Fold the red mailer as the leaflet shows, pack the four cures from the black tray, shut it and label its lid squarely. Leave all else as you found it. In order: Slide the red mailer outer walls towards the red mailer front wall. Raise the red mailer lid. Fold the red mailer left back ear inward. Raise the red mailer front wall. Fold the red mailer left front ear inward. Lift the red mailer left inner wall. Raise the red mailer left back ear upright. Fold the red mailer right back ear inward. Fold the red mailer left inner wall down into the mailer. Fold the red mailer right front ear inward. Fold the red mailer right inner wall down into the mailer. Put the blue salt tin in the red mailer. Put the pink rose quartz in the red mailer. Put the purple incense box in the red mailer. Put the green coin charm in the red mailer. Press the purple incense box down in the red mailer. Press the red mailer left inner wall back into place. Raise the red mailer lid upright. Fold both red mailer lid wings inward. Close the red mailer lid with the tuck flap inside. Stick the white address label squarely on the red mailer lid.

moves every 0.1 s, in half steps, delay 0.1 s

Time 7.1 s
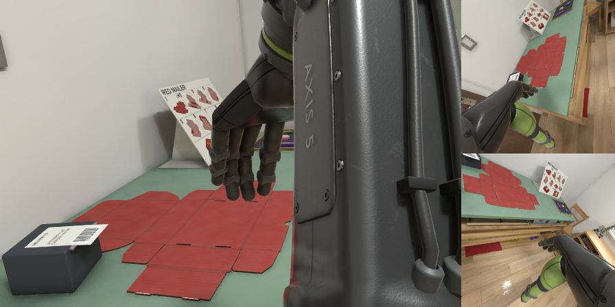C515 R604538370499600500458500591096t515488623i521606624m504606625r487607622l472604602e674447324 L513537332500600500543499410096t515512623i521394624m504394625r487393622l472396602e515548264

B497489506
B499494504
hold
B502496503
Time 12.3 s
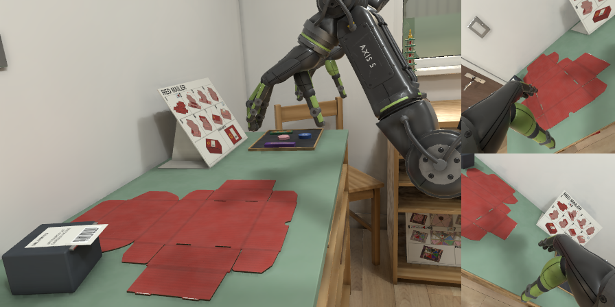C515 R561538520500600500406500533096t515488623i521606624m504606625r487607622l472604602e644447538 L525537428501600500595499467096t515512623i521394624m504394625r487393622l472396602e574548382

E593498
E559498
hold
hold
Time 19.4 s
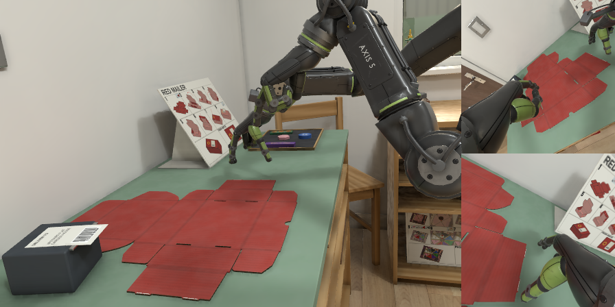C515 R507577513505599486414511551096t515488623i523606624m506606625r490540566l479538560e601526509 L525537428501600500595499467000t532422595i529391622m506460564r490462559l478463554e574548382

R470480441510482498500
R475482452508484498500
R482484462507488497500
R488486470505492497500
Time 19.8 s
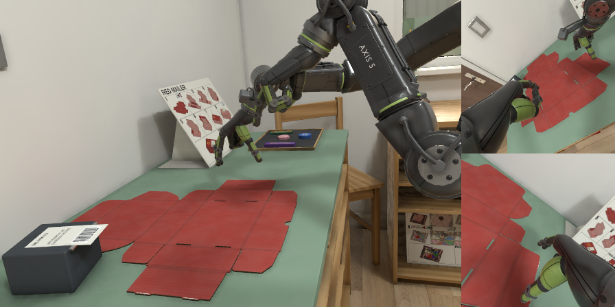C515 R500573502509599493409511540096t515488623i523606624m506606625r490540566l479538560e594522502 L525537428501600500595499467000t532422595i529391622m506460564r490462559l478463554e574548382

R492490479504494500500
R497494488
hold
hold
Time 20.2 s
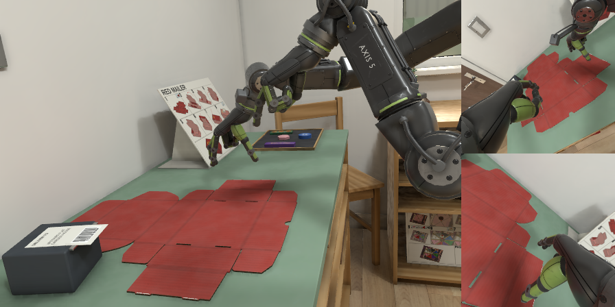C515 R498572498510599496408510537096t515488623i523606624m506606625r490540566l479538560e593521500 L525537428501600500595499467000t532422595i529391622m506460564r490462559l478463554e574548382

hold
hold
R504496500
R506494499
hold
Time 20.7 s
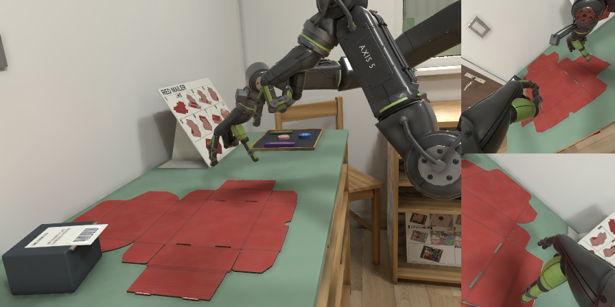C515 R499572498509599496408510537096t515488623i523606624m506606625r490540566l479538560e593521500 L525537428501600500595499467000t532422595i529391622m506460564r490462559l478463554e574548382

hold
hold
L467516478501498502500e483496455
L434534458502498504500e468490409
L419542446502498504500e472488405
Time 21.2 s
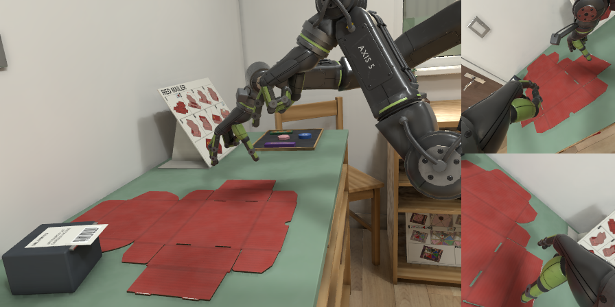C515 R499572499509599496408510537096t515488623i523606624m506606625r490540566l479538560e593521501 L520539425500600500595500468000t532422595i529391622m506460564r490462559l478463554e571547373

L419542446503496505500e489492430
L421542449503496505500e499498452
L422542453501496506500
L422542453502496508500
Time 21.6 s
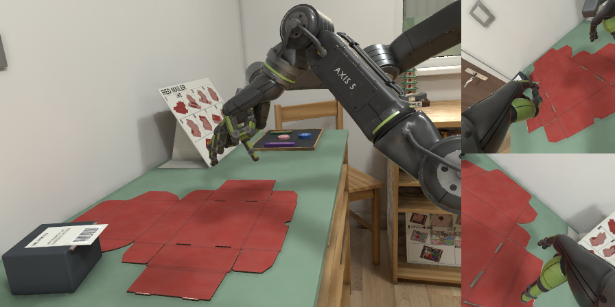C515 R499572498509599496408510537096t515488623i523606624m506606625r490540566l479538560e593521500 L503548414497600501595503470000t532422595i529391622m506460564r490462559l478463554e569546361

R503498501 L422546453502496508500
L421550451502496508500
L424552452502496510500
L428556455503494512500
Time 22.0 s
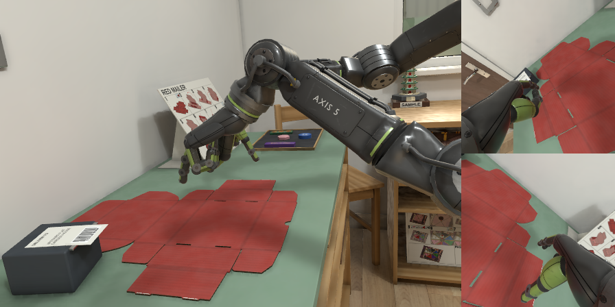C515 R499572498510599496408510537096t515488623i523606624m506606625r490540566l479538560e593521500 L485558404492600502596508473000t532422595i529391622m506460564r490462559l478463554e569545356

L434562458503494512500
L443572465502492514500
L457576474503490516500
L479552488503494512500
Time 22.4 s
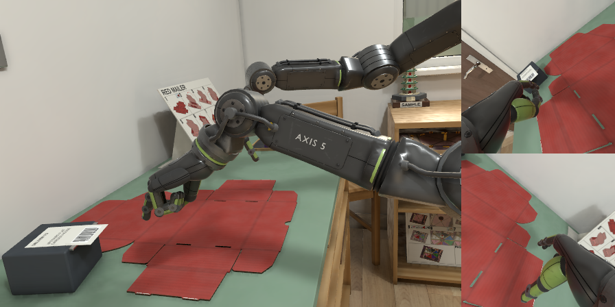C515 R498572498509599496408510537096t515488623i523606624m506606625r490540566l479538560e593521500 L471573396484599504596517478000t532422595i529391622m506460564r490462559l478463554e570546356

L495516498501498506500
hold
hold
hold
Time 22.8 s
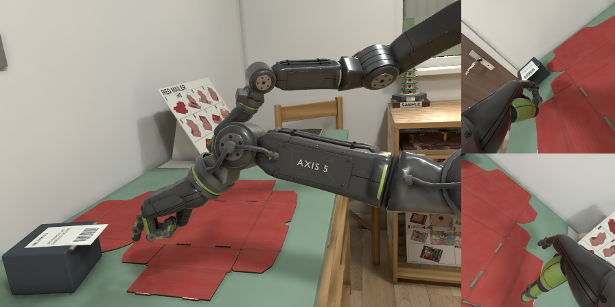C515 R499572498510599496408510537096t515488623i523606624m506606625r490540566l479538560e593521501 L469577395480598504596521480000t532422595i529391622m506460564r490462559l478463554e571546356

hold
hold
L504496500
hold
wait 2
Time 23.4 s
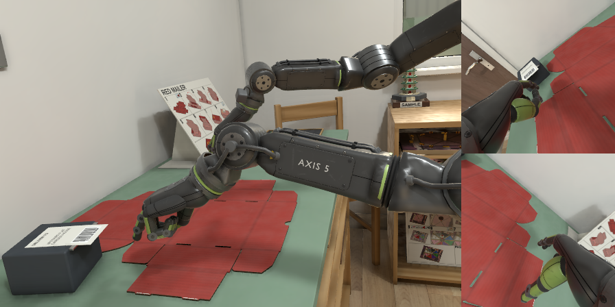C515 R499572498510599496408510537096t515488623i523606624m506606625r490540566l479538560e593521500 L469577395480598504596521480000t532422595i529391622m506460564r490462559l478463554e571547356

R497524504 L493520503
R493550508 L483542506
R492562511 L479552508
R494558510500498500500 L480548505
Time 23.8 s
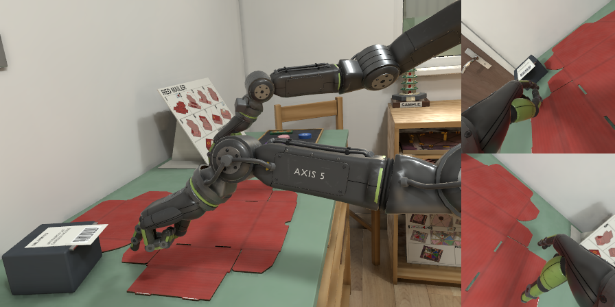C515 R497581499510599496408511537096t515488623i523606624m506606625r490540566l479538560e591521496 L466585396480598504596520480000t532422595i529391622m506460564r490462559l478463554e569546359

R498542505 L491538504
R503528501 L501526502
R506522499 L506520499
R508520498 L507520501
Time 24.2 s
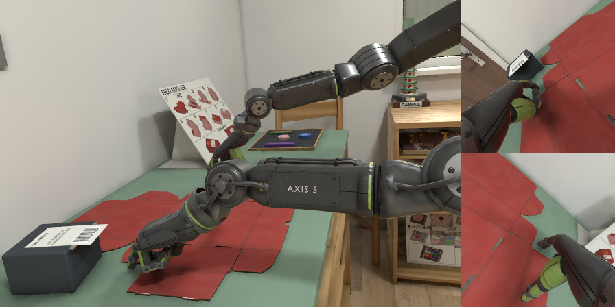C515 R496588500509600497407510536096t515488623i523606624m506605625r490540566l479538560e589520491 L465592397480598504596521480000t532422595i529391622m506460564r490462559l478463554e569546361

R516520492m501501500 L512514501
R523518489 L519508502
R524518484 L521506508
R522516481m503496502 L523506511
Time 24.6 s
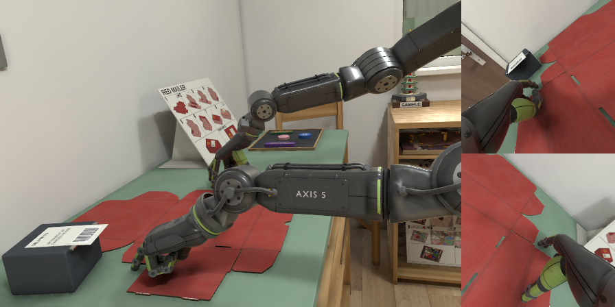C515 R498589499507600498407507537096t515488623i523606624m504612623r490540566l479538560e592524494 L467593397479598504596522481000t532422595i529386620m506460564r490462559l478463554e571547361

R543516484m503493503 L542504513i500506502
R571516495497500493500m504490504 L563504512
R588516504496502491500i501500500m502487504 L574504511499502498500i500508503
R590516508m500484504 L577504512
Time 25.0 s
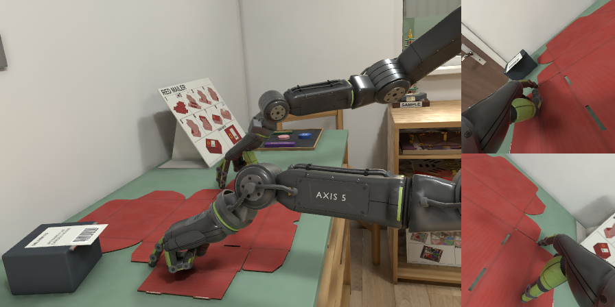C515 R507589497506600498407506537096t515488623i523607624m509616623r490540566l479538560e603533503 L478593399478597504595522480000t532422595i528387620m506460564r490462559l478463554e580553358

R588516509496502491500i501499500m499482504 L574504511
R587518510m498481504 L572504512500502496500i501508503
R587518510m497482504 L572504512i501508503
R587518510497504488500i500498501m497483503 L574504511498504496500i501508503
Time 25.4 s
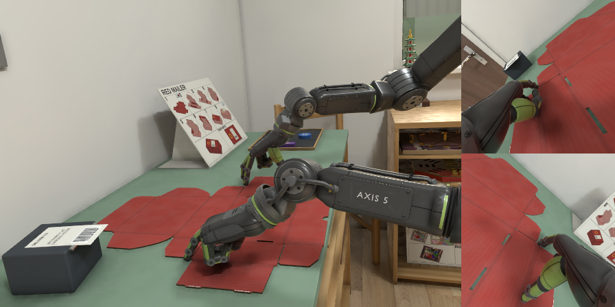C515 R523588499505600498407505537096t515488623i524607624m509610625r490540566l479538560e618539512 L492593402478597505595523480000t532422595i529389621m506460564r490462559l478463554e592558355

R588520509m497483503 L576504510
R588520509m496484503 L574504511i500508503
R588520509495502489500i500499500m496484503 L574506511
R583522507 L570506511500502496500
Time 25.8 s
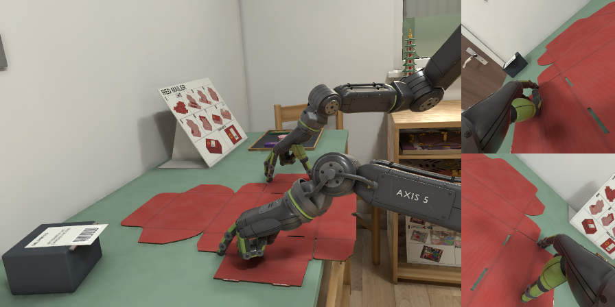C515 R539588501504600498408505538096t515488623i524605625m507606625r490540566l479538560e632542519 L507593404478597505595523479000t532422595i529390621m506460564r490462559l478463554e604562353

R558522506 L545506507i500508502
Ri500499500
R515522499m498486502 L505506502
R513522498496504486500i500499501
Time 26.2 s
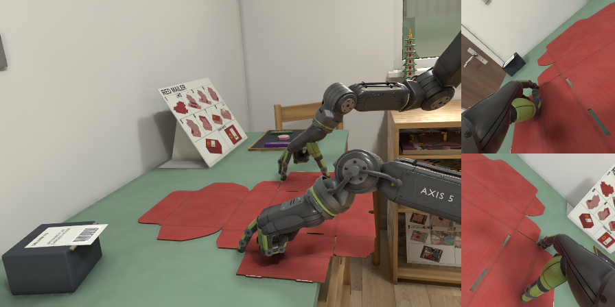C515 R544588502504600498408505538096t515488623i524604624m506606625r490540566l479538560e637542521 L512593405478597506595523478000t532422595i529391621m506460564r490462559l478463554e608562353

R515522499i500499501
Ri500501500
R517520499i500501499 L506506499
R527512496497500488500 L517504494i501506502
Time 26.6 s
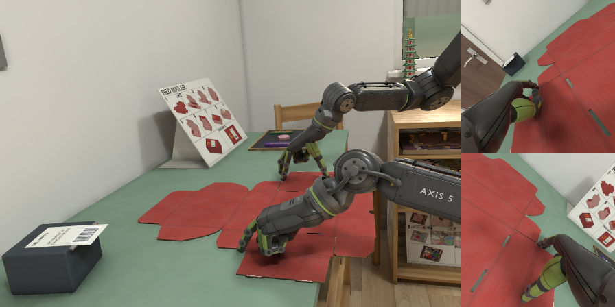C515 R544588502505600498408505539096t515488623i524604625m506606625r490540566l479538560e636542521 L512593405478597506595523478000t532422595i529391621m506460564r490462559l478463554e608562353

R539504493i500501499 L530504488
R546504489m499489502e521496512 L537504485i500506502
R543504488497502493500i500505498m500493501e521496512 L535502485i499506502
R526502499m500496501 L515498486
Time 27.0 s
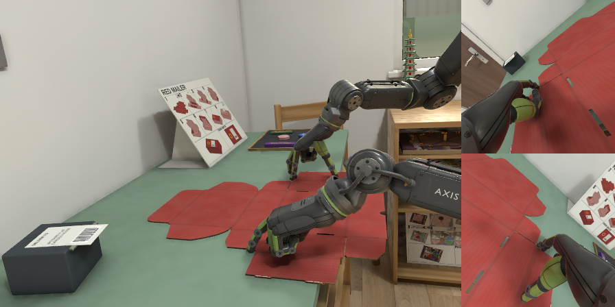C515 R551587500507600497408508539096t515488623i523601626m505598627r490540566l479538560e641541523 L518593402478597505595522478000t532422595i530391621m506460564r490462559l478463554e613562350

R508494512m501498500 L491490486
R499474516m501500500 L483472488e473492486
R498454505i501504499m501505499 L485456492501500497500i499502501
R504456467501498502500m501508499 L473456499510502493500i499496499
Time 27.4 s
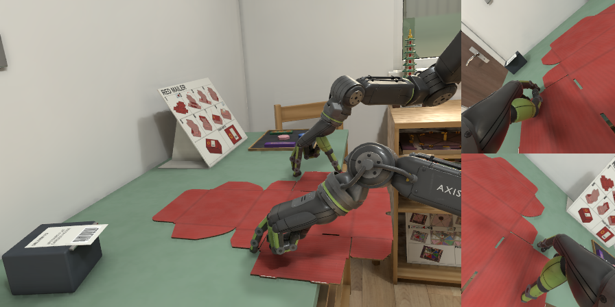C515 R552582502509599496408510539096t515488623i523602625m506598627r490540566l479538560e640539525 L516588400480598505595521478000t532422595i529396623m506460564r490462559l478463554e609561347

R514472427503496505500m500508499 L457468503522504485500i500494498
R520486406503494505500 L445480506527506483500
R518494403503494505500 L441488510529506482500
R517498406503494505500 L438498518530506484500
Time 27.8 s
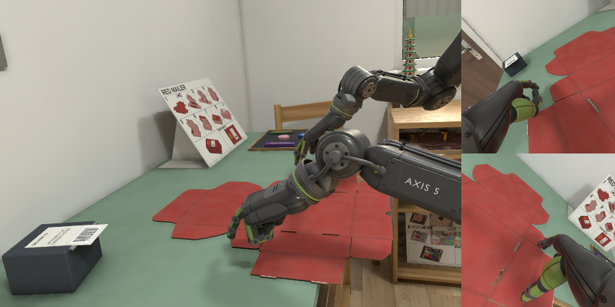C515 R555579483505600498407505535096t515488623i524605625m506606626r490540566l479538560e638544519 L504583403493596526596513477000t532422595i529391621m506460564r490462559l478463554e596558347

R520504406501496506500 L436506524528506484500
R520506406500496504500e483528455 L435516526528506484500
R520508406502496504500e480526454 L438520527526504485500
R519512409502496504500 L460514519517502490500
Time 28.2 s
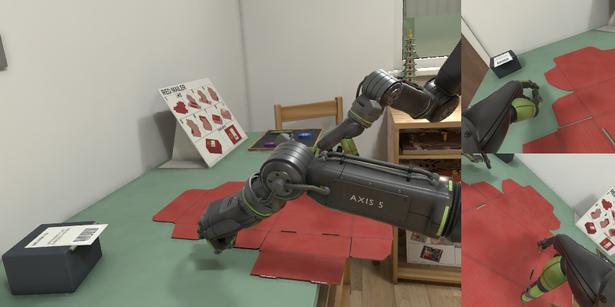C515 R558580465502600499406502533096t515488623i524605625m506606626r490540566l479538560e634550509 L492586409505590543597507475000t532422595i529390621m506460564r490462559l478463554e582553352

R519512414502496504500
R513506447
R507500481
hold
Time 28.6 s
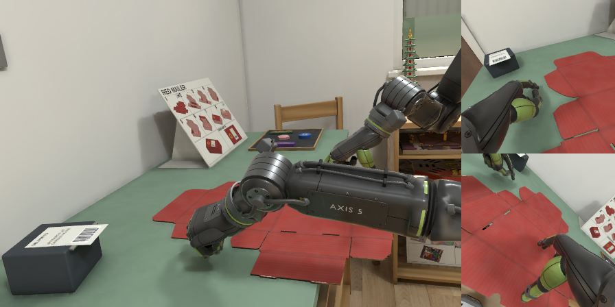C515 R561582453500600501405500531096t515488623i524605625m506606626r490540566l479538560e633553501 L490587410506588546597506475000t532422595i529390621m506460564r490462559l478463554e580552353

hold
hold
hold
R501498502
hold
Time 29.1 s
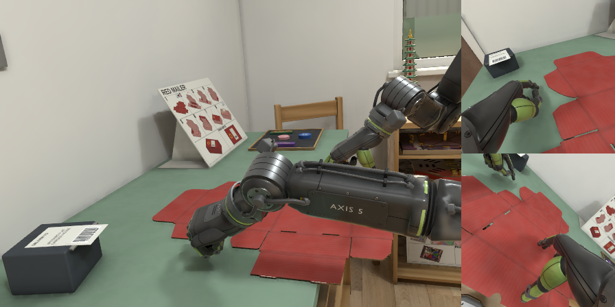C515 R560582453500600500405500531096t515488623i524605625m506606626r490540566l479538560e633553502 L490587410506589546597506475000t532422595i529390621m506460564r490462559l478463554e581553353

R501500502
hold
hold
hold
R503510501 L500500500512502492500
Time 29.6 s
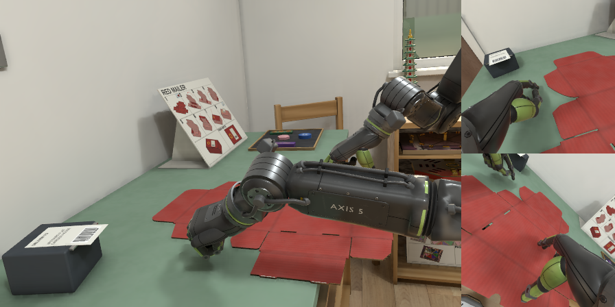C515 R560582453500600500405500531096t515488623i524605625m506606626r490540566l479538560e633553502 L490587410506589546597506475000t532422595i529390621m506460564r490462559l478463554e581553353

R505522502 L496500500525506484500
R505530502 L493500499531508481500
R505528502499500503500 L493498499532508483500
R507520501503502512500 L496500500531508481500
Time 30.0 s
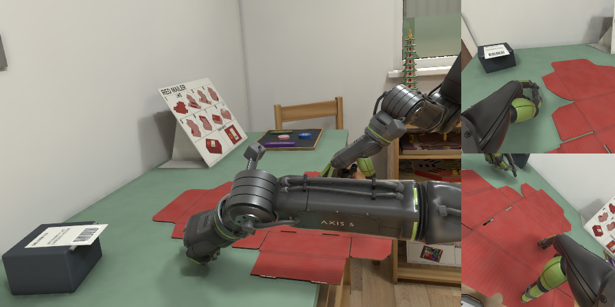C515 R561588454500600500405500531096t515488623i524605625m506606626r490540566l479538560e636554502 L489587411520576563595500470000t532422595i529390621m506460564r490462559l478463554e576550354

R508512498507502519500 L496500502527506483500
R508510498507502523500 L498498501517504490500
R508510498507502523500e523504502
R508510498509502524500e521504501
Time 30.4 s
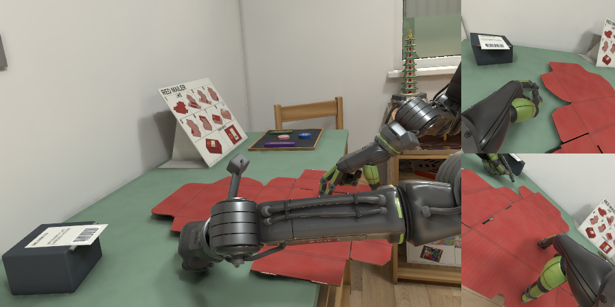C515 R561590453482598506407481532096t514488623i524605625m506607625r490540566l479538560e641555502 L489587411528564571594497467000t532422595i529390621m506460564r490462559l478463554e572547356

R505510497509502524500
R505510497508500525500t501500500
R506510499507500523500 L503496505500500500500
R504506500504500514500m501499499 L509494529503500496500
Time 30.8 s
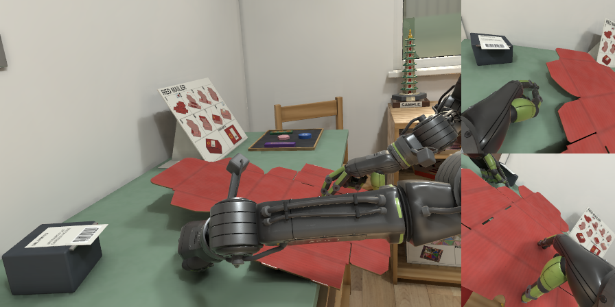C515 R561592453467594512412465531096t515488623i524605625m506607625r490540566l479538560e646557502 L489587411528564571594496467000t532422595i529390621m506460564r490462559l478463554e572547356

Rt501500500 L518490556504500494500
L519488568505500491500
Rt502500500 L519488564503498492500
R500496500496500491500m500500501 L513490541502498495500
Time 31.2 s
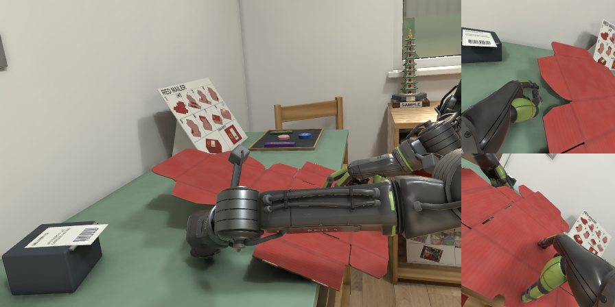C515 R561592454466593512412464531096t515487623i524605625m507606624r490540566l479538560e646557502 L492584425531560573594492467000t532422595i529390621m506460564r490462559l478463554e573549361

R498492501492500479500t501501500 L507496514
R496490502492500473500m499500501
R496486502492500475500 Lt501500500
R499468503495500485500e473492504
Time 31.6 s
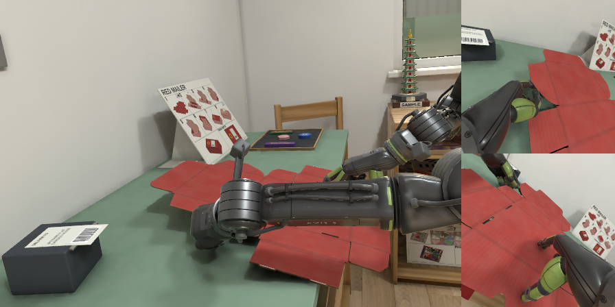C515 R561590453481598507408480532096t516488623i524605625m506607625r490540566l479538560e642556501 L493585426531560574594491467000t532422595i529390621m506460564r490462559l478463554e573549362

R501450502497498495500
R496460500504484500500t499499500
R489484501512470501500
R486498502514464502500
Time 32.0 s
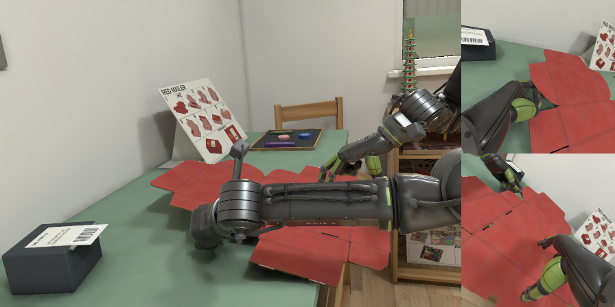C515 R560583453482598508404481521096t515487623i524605625m506607625r490540566l479538560e638553505 L493584426531560574594491467000t533422595i529390621m506460564r490462559l478463554e573549362

R483498501514464502500
R483498501514464502500
R485498501514464502500
R486500502514462502500e482468537 Lt500499499
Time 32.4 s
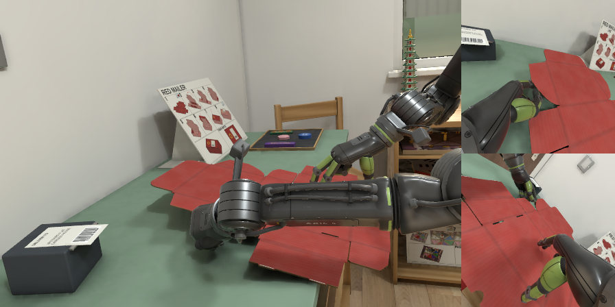C515 R555583454478597514403479493096t515487623i524605625m506607625r490540566l479538560e635549511 L492585426531560574594491467000t533422595i529390621m506460564r490462559l478463554e573549362

R486498502514462502500e480466536
R486498502512464503500e482468533
R486498502512464503500
R486498502514464502500
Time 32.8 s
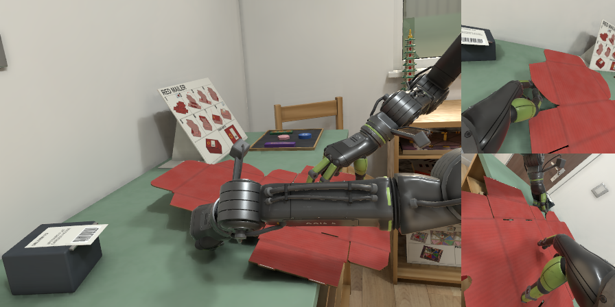C515 R551583454471594517410480461096t515487623i524605625m506607625r490540566l479538560e631542518 L493585426531560574594491467000t533422594i529390621m506460564r490462559l478463554e573549362

R484498503514464502500
R483498501512462503500
R486498502514462502500
R486498502514464502500
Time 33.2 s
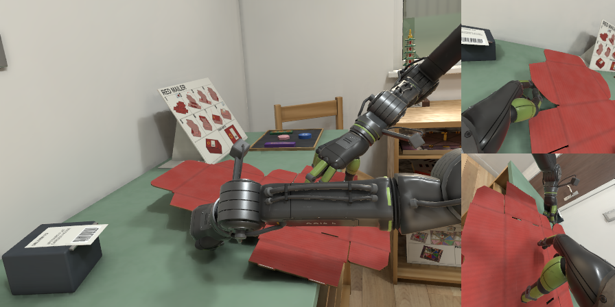C515 R548583455465592518423483438096t515487623i524605625m506607625r490540566l479538560e626535523 L493585426531560573594491467000t533422594i529390621m506460564r490462559l478463554e573549362

R486498502513464500500 Lt500501500
R485498505513464500500
R485498505514464502500
R484498503512464503500
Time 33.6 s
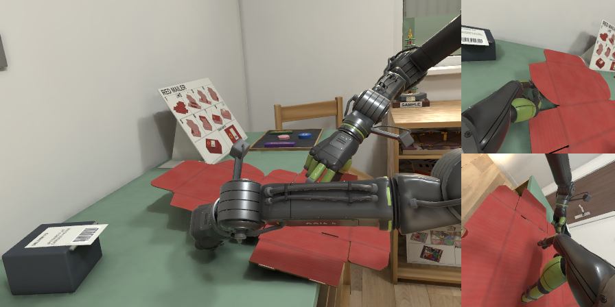C515 R544583455459590518443490419096t515487623i524605625m506607625r490540566l479538560e620526527 L492585426531560573594491467000t533422594i529390621m506460564r490462559l478463554e573549362

R486502502512466501500
R492516502507478501500
R500530500e488496494
R504538498e497514488 Lt500499500
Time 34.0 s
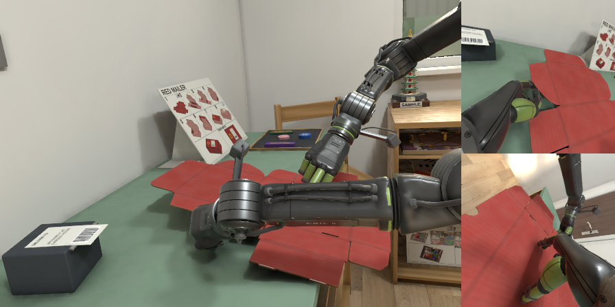C515 R541586455455588516457494410096t514487623i523605624m506606625r490540566l479538560e615520527 L492585426531560573594491467000t533423594i529390621m506460564r490462559l478463554e573549362

R503538501
R504534503t502502501
R504526505501500497500t505504502i503502500
hold
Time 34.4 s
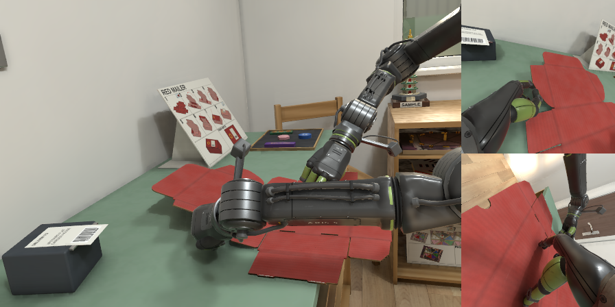C515 R541589455455588515457494410096t510485621i520605624m506606626r490540566l479538560e615522526 L493584426531560574594491467000t533422594i528390621m506460564r490462559l478463554e573549362

Rt508505503
Rt509506503 L502494499502502499500
Ri505501500 L512474497508504494500i502499500
Rt510507503 L520454495516510488500
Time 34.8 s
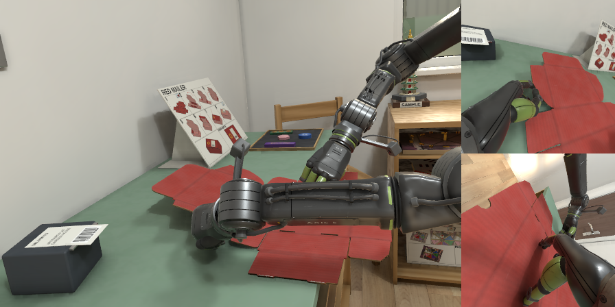C515 R541589455455588516457494410096t511485622i521606624m506606626r490540566l479538560e615522526 L495581426535556575593489465000t533422594i528389621m506460564r490462559l478463554e573549362

Rt511508503i506501500 L521452488518518487500i502500500
Rt511508503i506500500 L518458482517524485500
Rt512508503i507500500 L518462478517528485500
Rt512509503 L520464477516530483500i502503501
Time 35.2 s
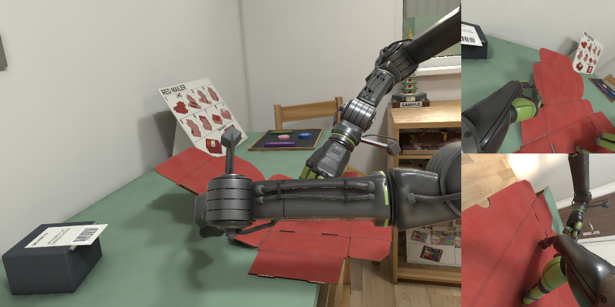C515 R541588455455588516457495410096t513485622i522607624m506606625r490540566l479538560e615522526 L499573423551543574585485450000t533422594i529387620m506460564r490462559l478463554e568545360

Ri507499500 L526466475513530485500i502505502
Rt512510503 L528470476506528490500
Rt512511504 L520480486502518495500i501507502
Ri506498501 L509492496501508497500
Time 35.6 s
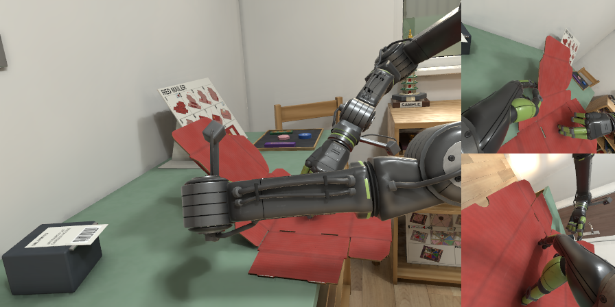C515 R541588455455588516457495410096t514485622i524607623m506606626r490540566l479538560e615522526 L504566418567534566574483435000t533422594i530387620m506460564r490462559l478463554e563540359

Rt512512504i506497501 Li500507503
Rt512512504i506496501
Rt512513504i505495501 L502500504i500506503
Rt512513504i505494502 L501506521497502499500
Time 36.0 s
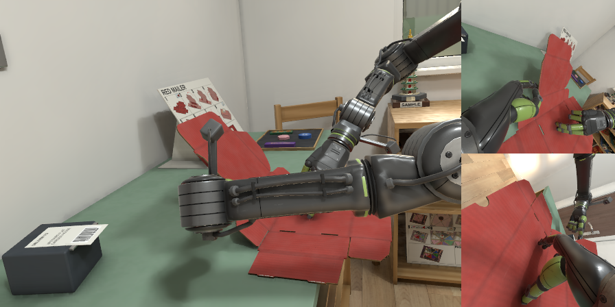C515 R541588455455588516457494410096t514485622i524607623m506606625r490540566l479538560e615522526 L504566418567534566573483434000t533422594i530389621m506460564r490462559l478463554e563540359

Ri505491503 L502512541496502500500
Rt513514504i504490503 L507512552496502500500i500505501
R508528503 L511508552494502501500i500505501
Rt513516505i504489503 L516502534491514509500i501503500
